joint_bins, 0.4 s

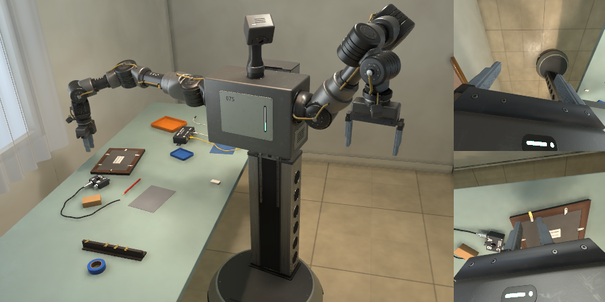R joints 72 101 -90 63 -76 11 122, 177 -817 108, -1 0 -100, -93 -36 1, 30. L joints -6 146 9 95 -82 55 107, 385 502 497, 0 0 -100, 0 -100 0, 110. Torso joints 725. Base. Camera 1454 713 1048, -75 -46 -47, -50 87 -5

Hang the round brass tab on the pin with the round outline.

done
